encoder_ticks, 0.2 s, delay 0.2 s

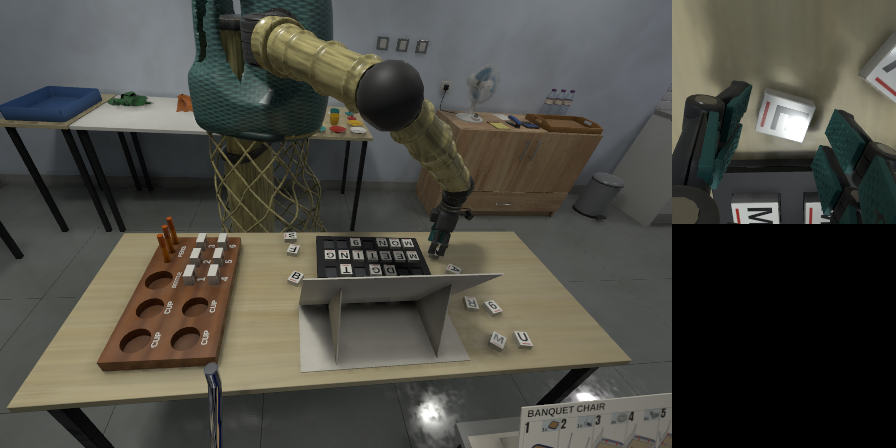R joints 92 45 52 102 -98 -54 -121, 686 -253 49, 0 0 -100, 2 -100 0, 58. Torso joints 834. Base. Camera 504 -1145 705, -15 79 -59, 96 25 9
3090,2555,2637,3211,935,1439,670,58,834,0,0,2048

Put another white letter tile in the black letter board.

3074,2542,2628,3191,930,1459,665,58,834,0,0,2048
